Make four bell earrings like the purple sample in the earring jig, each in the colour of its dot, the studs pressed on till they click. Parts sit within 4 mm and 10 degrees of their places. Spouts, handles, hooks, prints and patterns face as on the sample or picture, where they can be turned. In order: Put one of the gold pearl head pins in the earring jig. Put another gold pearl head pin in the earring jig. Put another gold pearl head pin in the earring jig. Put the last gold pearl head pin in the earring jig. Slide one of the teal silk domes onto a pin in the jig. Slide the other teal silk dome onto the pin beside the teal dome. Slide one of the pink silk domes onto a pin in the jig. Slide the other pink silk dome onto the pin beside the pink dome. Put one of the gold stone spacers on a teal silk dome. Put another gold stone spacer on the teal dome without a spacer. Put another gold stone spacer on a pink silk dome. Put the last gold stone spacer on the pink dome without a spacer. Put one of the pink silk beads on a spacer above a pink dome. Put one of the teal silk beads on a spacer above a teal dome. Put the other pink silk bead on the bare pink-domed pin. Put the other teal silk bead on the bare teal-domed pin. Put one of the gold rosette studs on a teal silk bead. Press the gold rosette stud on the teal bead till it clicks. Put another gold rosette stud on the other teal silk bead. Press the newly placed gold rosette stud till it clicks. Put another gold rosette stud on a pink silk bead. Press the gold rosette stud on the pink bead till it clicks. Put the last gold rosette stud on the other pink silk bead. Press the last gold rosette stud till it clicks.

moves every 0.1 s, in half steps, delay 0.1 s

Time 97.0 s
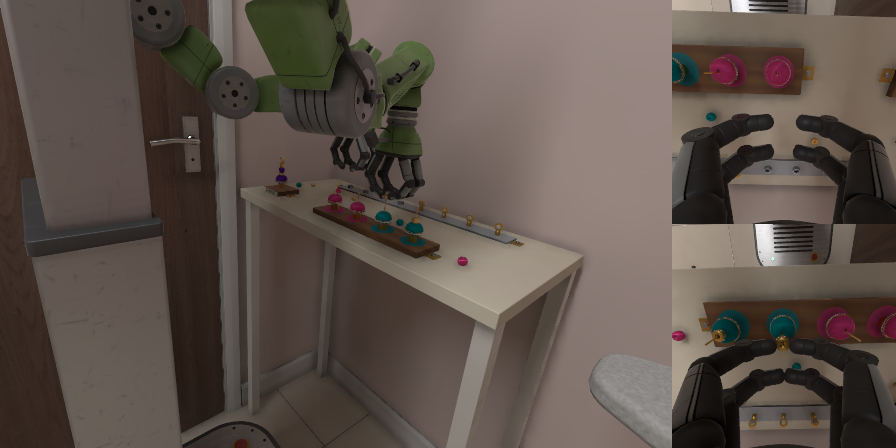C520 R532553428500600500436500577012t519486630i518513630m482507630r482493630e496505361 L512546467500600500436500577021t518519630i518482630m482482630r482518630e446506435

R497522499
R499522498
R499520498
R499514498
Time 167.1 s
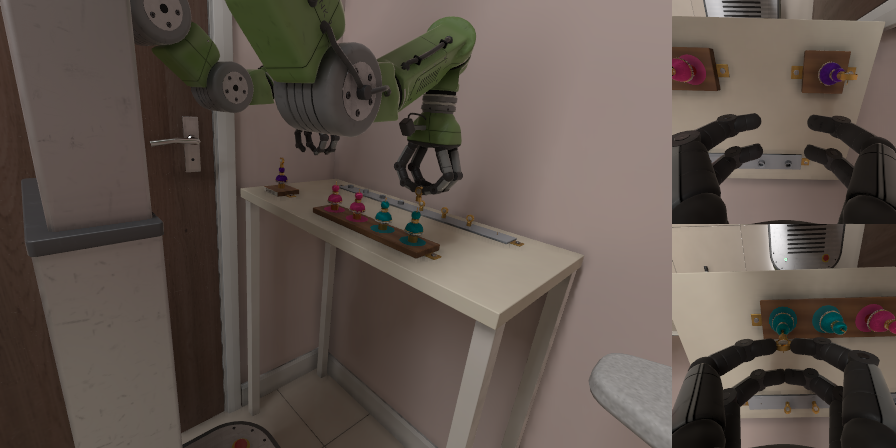C520 R544545412500600500436500577012t519486630i518514630m482506630r482494630e496504356 L487542497500600500436500577045t518530631i518469631m482469631r482531631e440504441

hold
R499506498
R499512498
R499512498
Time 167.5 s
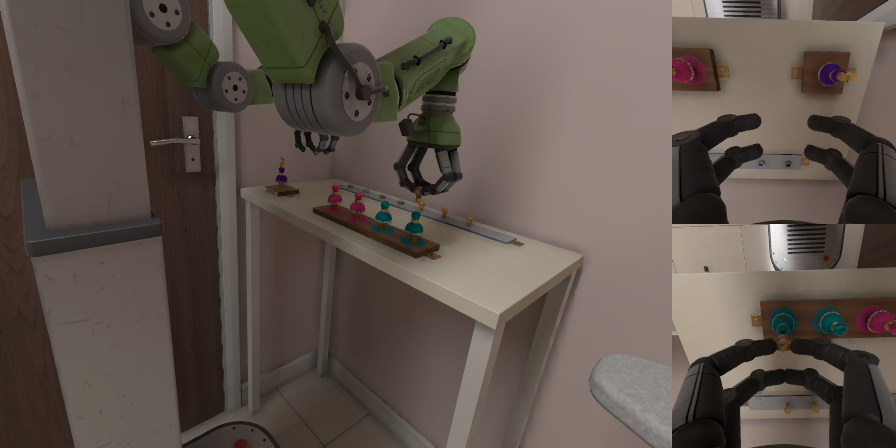C520 R544546412500600500436500577012t519486630i518514630m482506630r482494630e496505356 L486542497500600500436500577045t518530631i518469631m482469631r482531631e440504441

R501512497
R499510498
R499508498
R499506498
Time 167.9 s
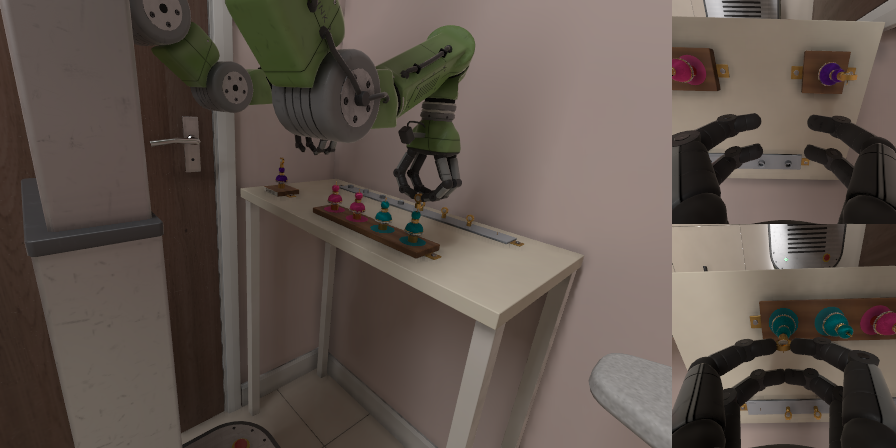C520 R544549412500600500436500577012t519486630i518514630m482506630r482494630e495506356 L486542497500600500436500577045t518530631i518469631m482469631r482531631e440504441

R499506498
hold
hold
hold
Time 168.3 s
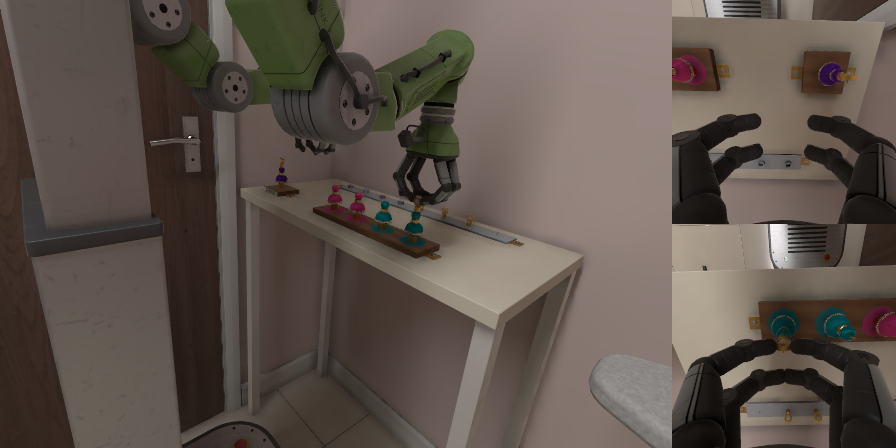C520 R544550412500600500436500577012t519486630i518514630m482506630r482494630e495507356 L486542497500600500436500577045t518530631i518469631m482469631r482531631e440504441

R499500498t500503499i500495498m500496498r500504498
Rt500500499i500499500m500499500r500501500
Rt500499500i500501500m500501500r500499500
Rt500498500i500502500m500502500r500498500
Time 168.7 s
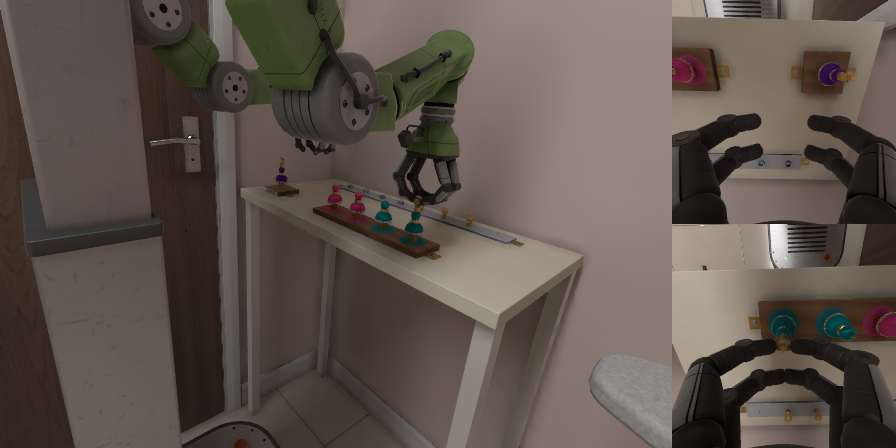C520 R544550412500600500436500577014t519485630i518514631m482507630r482494630e495507356 L486542497500600500436500577045t518530631i518469631m482469631r482531631e440504441

R499498498t500498500i500502500m500502500r500498500
R499496498t500497500i500503500m500503500r500497500
R499492498t500497500i500504500m500504500r500496500
R499486498t500506500i500497500m500497500r500503500
R499484498t500508500i500495500m500495500
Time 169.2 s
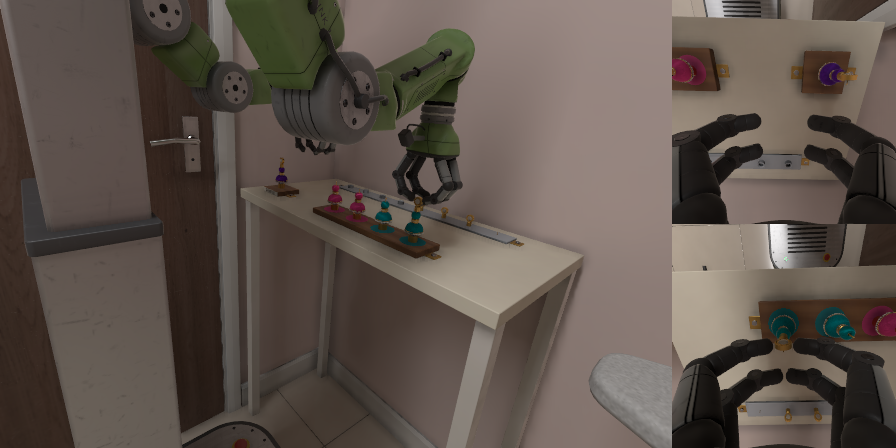C520 R544549412500600500436500577020t519482630i518518631m482510630r482490630e495506356 L487542497500600500436500577045t518530631i518469631m482469631r482531631e440504441

R500484500m500495500
R499490498t500505500i500495500m500496500r500504500
R499494498t500504500i500495500r500503500
R499500498t500504500i500495500
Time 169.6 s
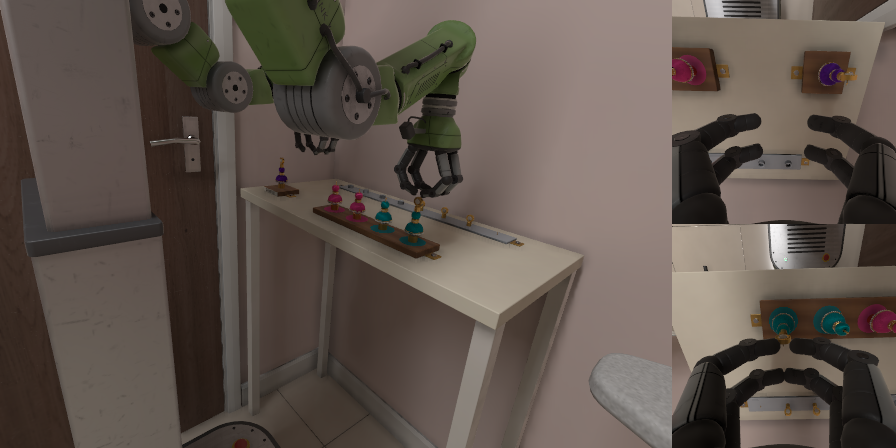C520 R544546412500600500436500577007t519490630i518513631m482507631r482493631e496505356 L486542497500600500436500577045t518530631i518469631m482469631r482531631e440504441

R499504498t500504500i500495500
R499510498t500504500i500495500
R498514497t500501499i500497498m500495497r500505497
R497518495t500504497i500492495m500490494r500510494
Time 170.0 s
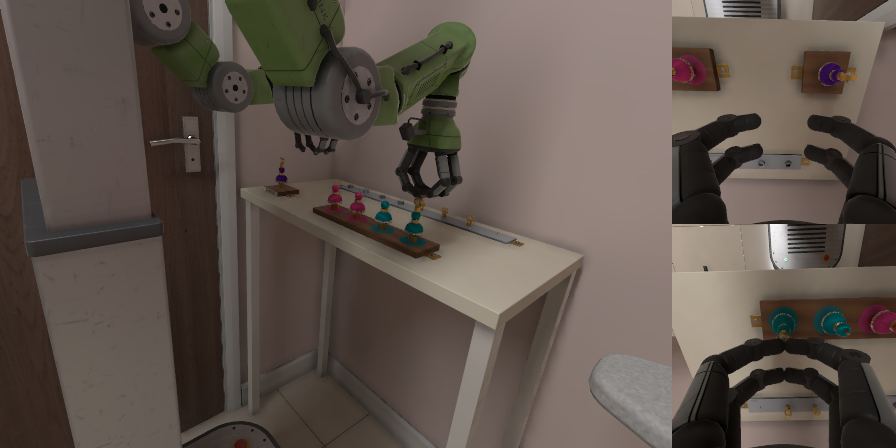C520 R545547412500600500436500577000t519495630i518508631m482506632r482493632e496506356 L486542497500600500436500577045t518530631i518469631m482469631r482531631e440504441

R499524494t500510493i500483488m500480485r500520485
R500524496t500516489i500475481m500472476r500528476
R499526494i500475482m500472475r500528475
Ri500475483r500528476
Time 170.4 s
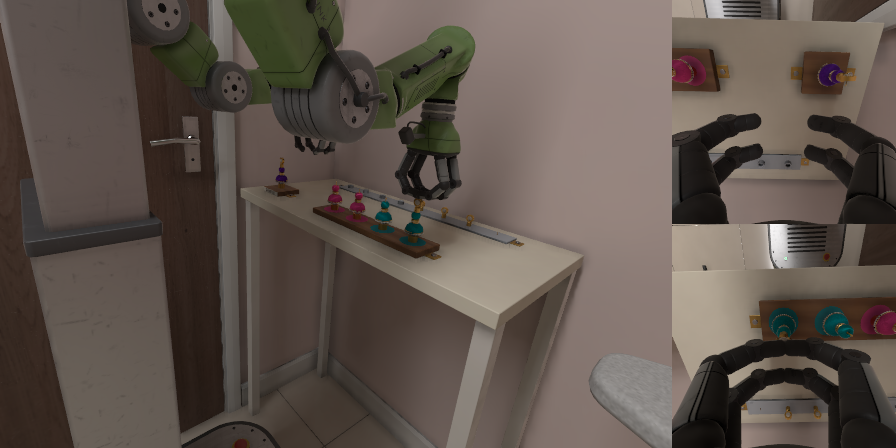C520 R544548412500600500436500577000t519496626i518507627m482505631r482495631e496506356 L486542497500600500436500577045t518530631i518469631m482469631r482531631e440504441

hold
R499516494
R500508496t500514492i500475484m500473477r500527477
R499498498t500508496i500482490m500481484r500519484
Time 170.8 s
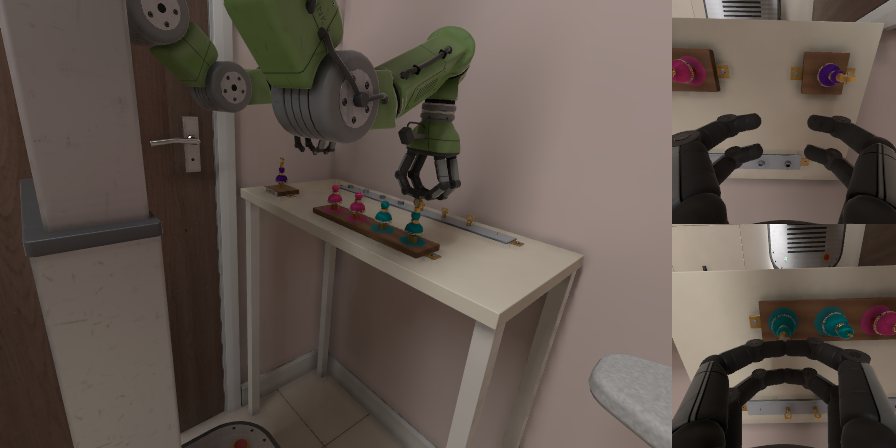C520 R544549412500600500436500577000t519496626i518507627m482505631r482495630e496506356 L486542497500600500436500577045t518530631i518469631m482469631r482531631e440504441

R499492498t500496501i500498499m500498495r500502495
R499492498t500488504i500510502m500511500r500489500
Rt500487504i500512502m500512501r500487501
R497500499t500491502
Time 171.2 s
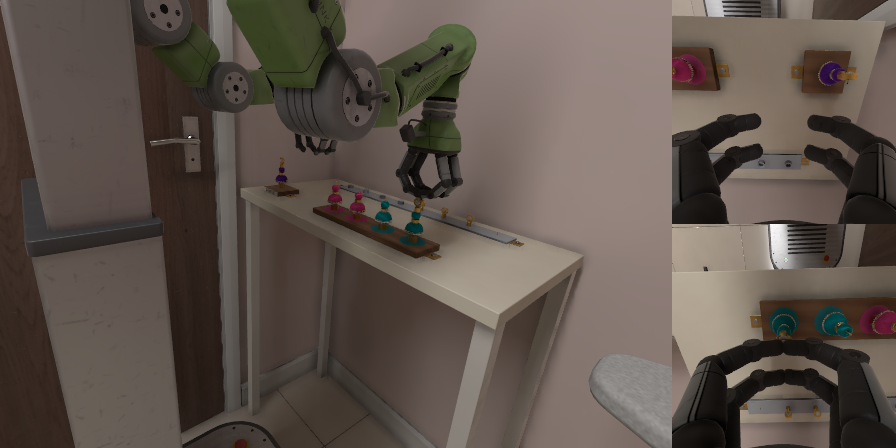C520 R545548412500600500436500577000t519491628i518507628m482507629r482493628e496506356 L487542498500600500436500577045t518530631i518469631m482469631r482531631e440504441

R497506499
R499510498
R499512498t500506500i500498500m500497500r500503500
R499510498t500507500i500496500m500495500r500505500
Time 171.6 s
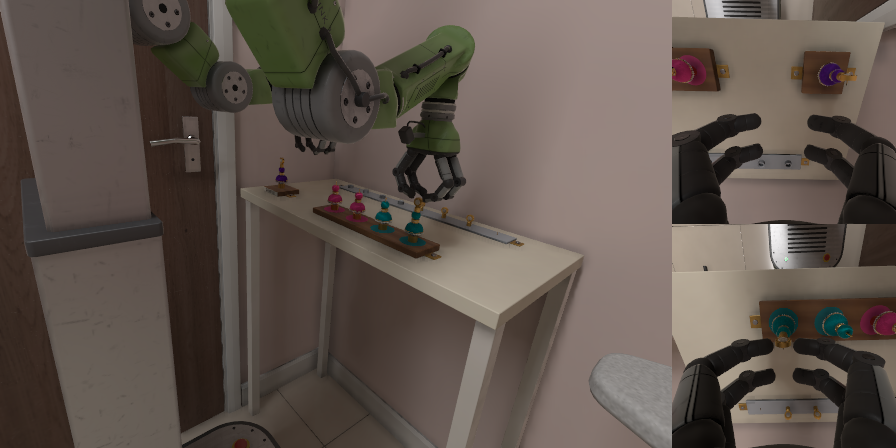C520 R544549412500600500436500577019t519482630i518517630m482517631r482482631e496506356 L486542497500600500436500577045t518530631i518469631m482469631r482531631e440504441

Ri500496500m500495500
Rt500498500i500501500m500495500r500505500
Rm500495500r500505500
R499502498t500498500m500495500r500505500
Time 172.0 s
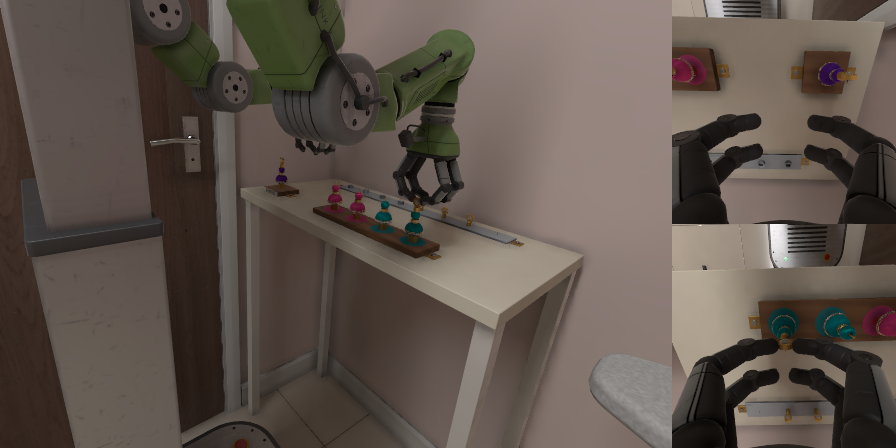C520 R544550412500600500436500577013t519487631i518516631m482512631r482487631e495507356 L486542497500600500436500577045t518530631i518469631m482469631r482531631e440504441

Rm500495500r500505500
Rm500495500r500505500
Rt500504498i500494498m500495497r500505497
Rt500512493i500483491m500485488r500515489
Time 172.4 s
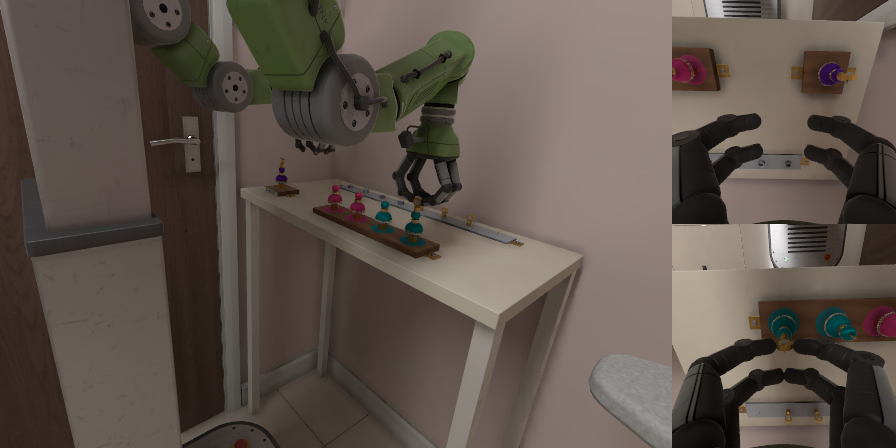C520 R544550412500600500436500577016t519485631i518517630m482507631r482493631e495507356 L487542497500600500436500577045t518530631i518469631m482469631r482531631e440504441

Rt500519488i500474483m500476479r500524480
R499498498i500475483m500476480
R499492498t500514491i500479487m500481486r500518487
R499486498t499511493i500482490m500485490r500515490
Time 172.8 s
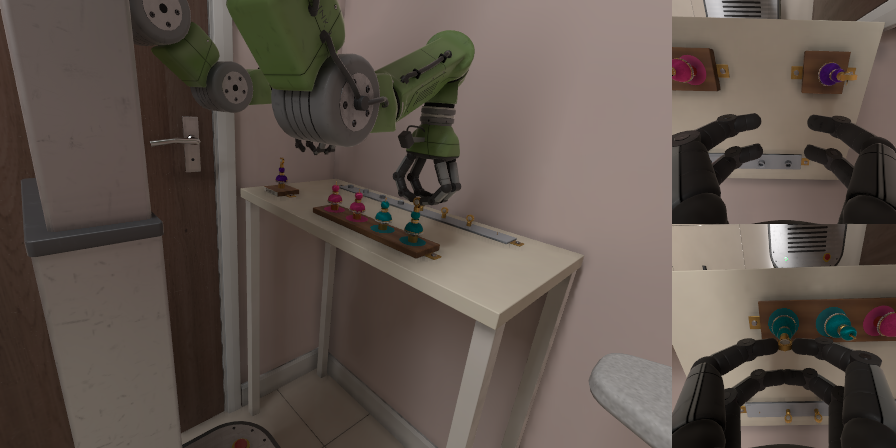C520 R544550412500600500436500577012t519488630i518516630m482505629r482495629e495507356 L486542497500600500436500577045t518530631i518469631m482469631r482531631e440504441

R499486498t499509494i500485491m500487491r500512492
R499492498t499508495i500487493m500489493r500511494
Rt500507496i500488494m500490494r500509495
R499498498t500506496i500489494m500491495
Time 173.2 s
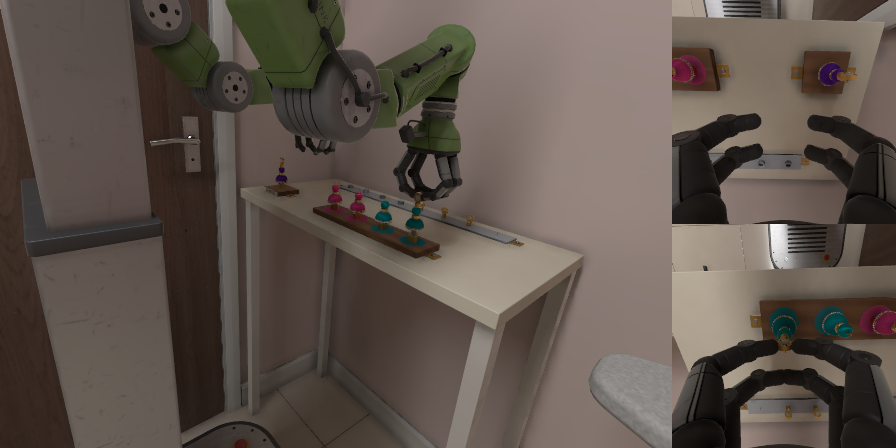C520 R545548412500600500436500577012t518488630i518515630m482505629r482495629e496506356 L486542497500600500436500577045t518530631i518469631m482469631r482531631e440504441

Rr500508495
Rt500505497i500490495m500492495r500507496
Ri500491495
R499504498m500493496
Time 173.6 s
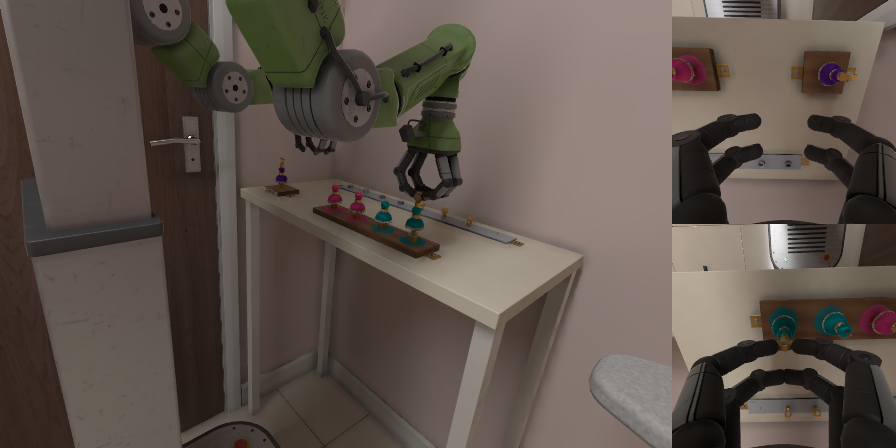C520 R545548412500600500436500577012t518488630i518515630m482505630r482494629e496506356 L487542497500600500436500577045t518530631i518469631m482469631r482531631e440504441

R499508498t500504498i500493497m500494497r500505498
R497510499t500501499i500498499m500498499r500502499
R497508499t500499500i500501500m500500499r500499500
R499504498t500498500m500501500
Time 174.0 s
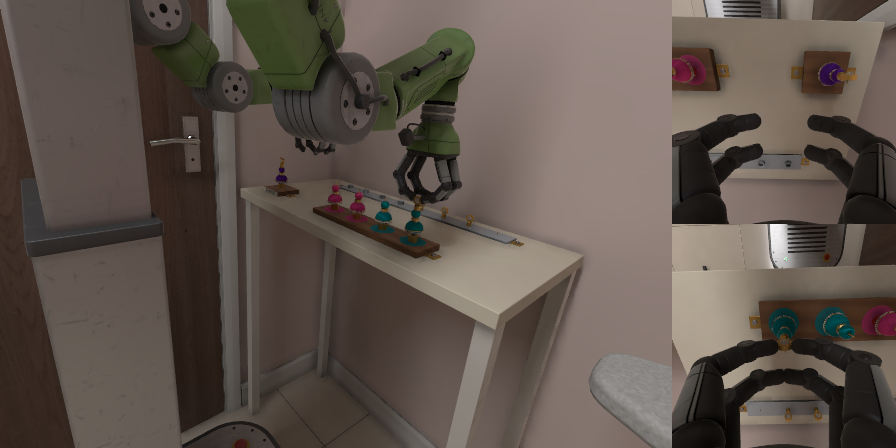C520 R544550412500600500436500577012t518487631i518516631m482506630r482493630e496507356 L486542497500600500436500577045t518530631i518469631m482469631r482531631e440504441

Rt500498500i500502500m500502499r500499499
Rt500497500i500503500m500502500r500498500
R499498498t500495500i500506500m500507500r500493500
R499488498m500510501r500490501
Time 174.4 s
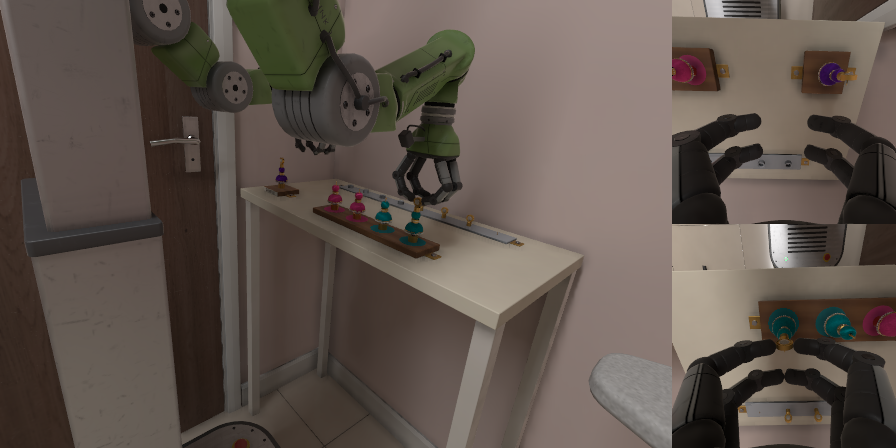C520 R544550412500600500436500577018t518484631i518518630m482508630r482491630e496507356 L486542497500600500436500577045t518530631i518469631m482469631r482531631e440504441

R500478500t500498500i500502500
R506470506i500499500m500506500
R517468513i500497500m500503500
R536482530r500499500
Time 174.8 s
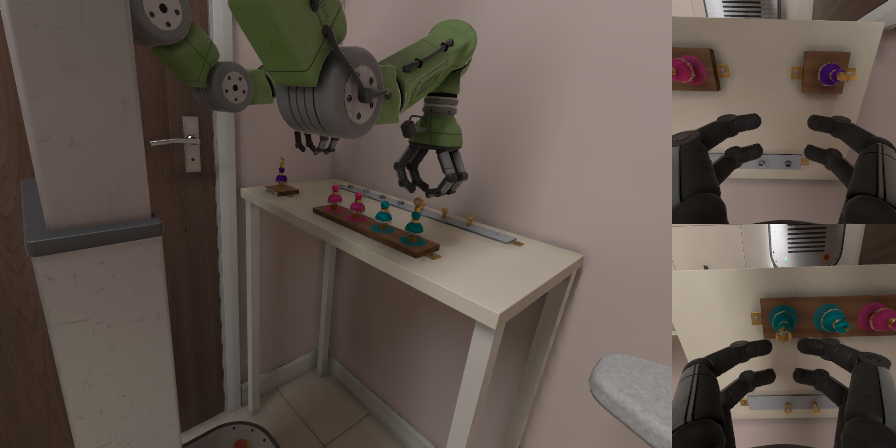C520 R546545413500600500436500577024t518481631i518521630m482518630r482482630e496505357 L486542497500600500436500577045t518530631i518469631m482469631r482531631e440504441

R552500546t501500500
R566520559e556494560
R575534565
R577540569
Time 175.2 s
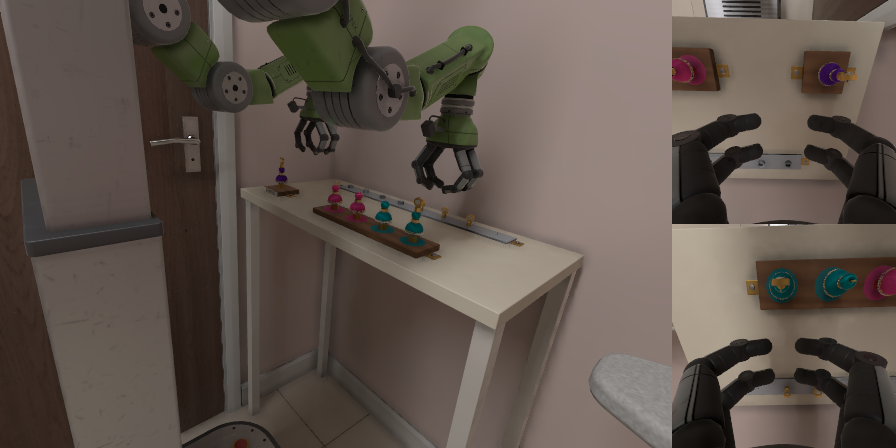C520 R558547424499600499436500577022t519481631i518519630m482518630r482482630e506503367 L487542497500600500436500577045t518530631i518469631m482469631r482531631e440504441

R576538567
R576538567
R575538565
R569534559
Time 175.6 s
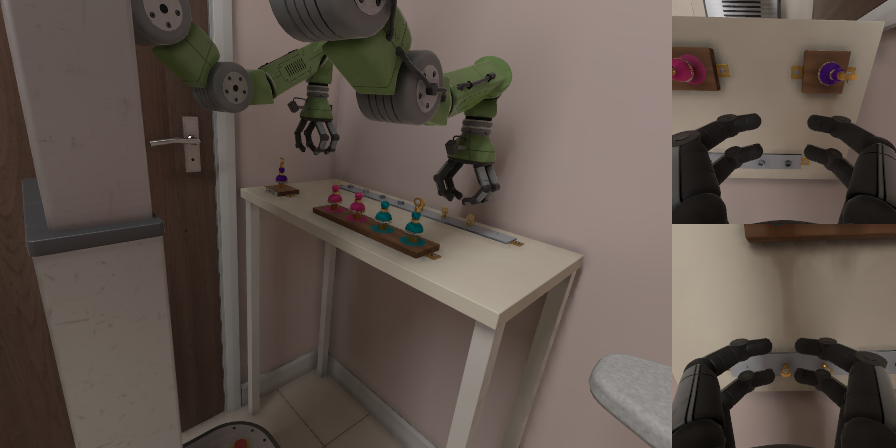C520 R575556439499600499436500577022t519481631i518519630m482518630r482482630e520501382 L487542497500600500436500577045t518530631i518469631m482469631r482531631e440504441

R561530553
R543522538
R526512522
R509504508
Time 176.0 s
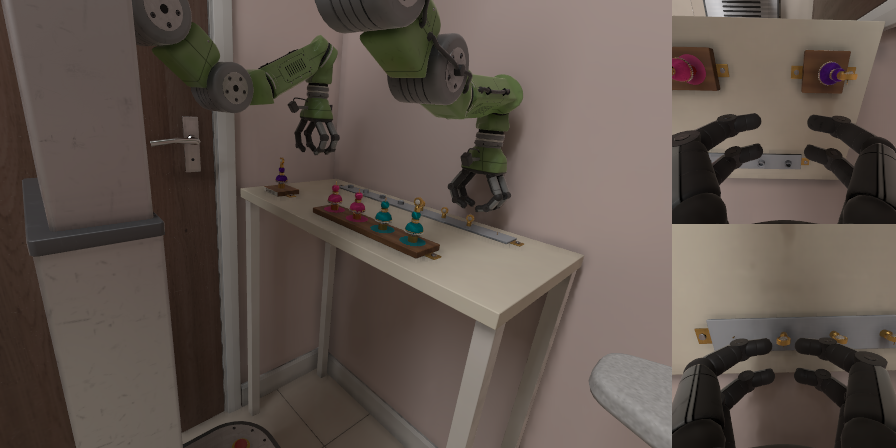C520 R586562449499600499436500577022t519481631i518519630m482518630r482482630e532493393 L487542498500600500436500577045t518530631i518469631m482469631r482531631e440504441

hold
hold
hold
R499500498
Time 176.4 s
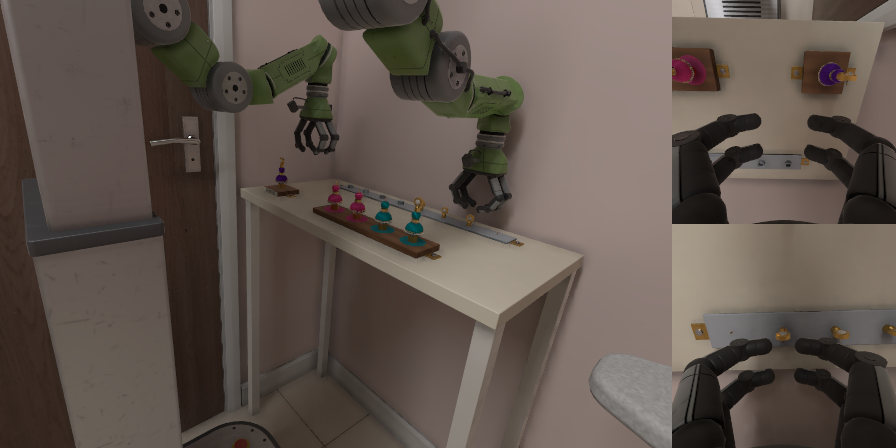C520 R587562450500600500436500577022t519481631i518519630m482518630r482482630e533492394 L486542497500600500436500577045t518530631i518469631m482469631r482531631e439504441

hold
R499500498
R498506497
R497514495
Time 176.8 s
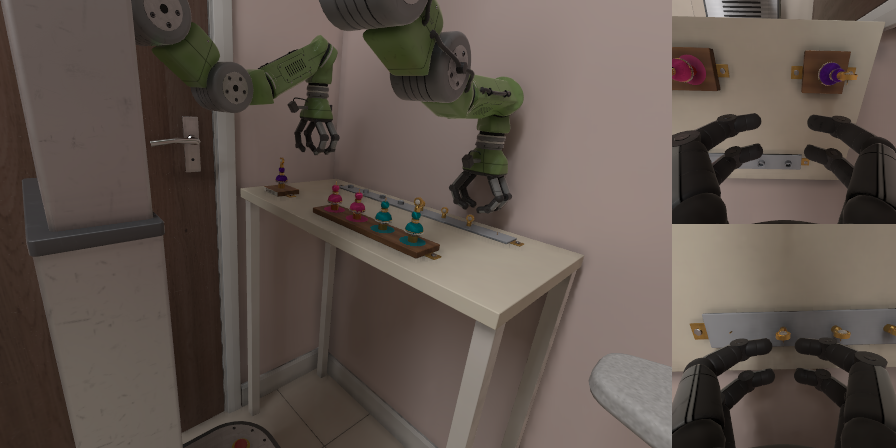C520 R587562450500600500436500577022t519481631i518519630m482518630r482482630e533492394 L487542497500600500436500577045t518530631i518469631m482469631r482531631e440504441

R497520495
R499520498t500503500i500497500m500497500r500503500
R499516498t500505500i500495500m500495500r500505500
R499508498
